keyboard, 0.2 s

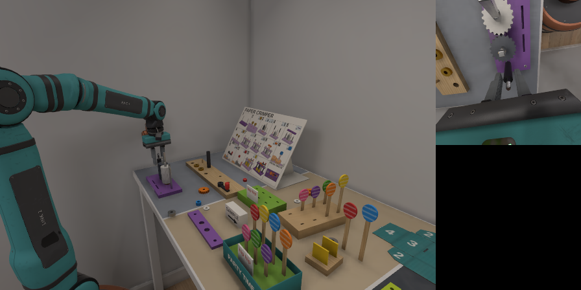R -275 395 1024, 0 100 0, -83 0 -56, 27. Base. Camera 1281, -1 31 95, 100 4 0

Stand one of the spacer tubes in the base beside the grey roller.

> z5
